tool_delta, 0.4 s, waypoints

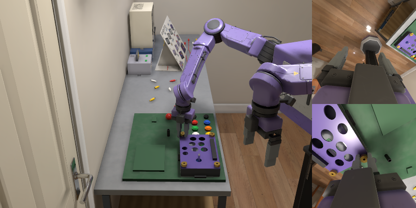R 100 904 1338, 0 100 0, -93 0 37, 22. L 267 590 780, 0 100 0, -32 0 95, 94. Base. Camera 982, -1 49 87, 100 2 0

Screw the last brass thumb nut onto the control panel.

R500501502500500631478 L500500500 B500500501
